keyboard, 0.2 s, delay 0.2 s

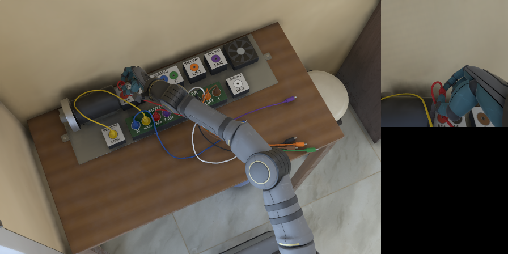R -213 1291 618, -75 66 -5, -11 -6 99, 3, tips 14 27 91, 15 48 92, 6 37 53. Base. Camera 1424, -1 94 35, 100 1 0

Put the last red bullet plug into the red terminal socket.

> f9 x3
